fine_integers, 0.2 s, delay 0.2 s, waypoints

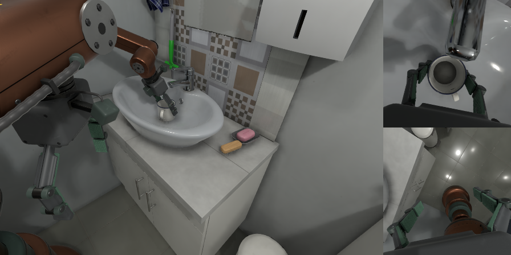R 509 31 252, 0 0 -100, 0 -100 0, 138. L 588 598 74, 30 30 -91, 71 -71 0, 91. Camera 694 -197 553, 2 80 -60, 100 2 5
50921,3112,25155,-31406,-16,17,13800,58801,59770,7418,-26964,-11136,-5919,9069

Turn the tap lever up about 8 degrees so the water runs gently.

50896,3107,25179,-31402,-18,12,13800,58644,59687,7681,-26900,-11169,-5991,10364
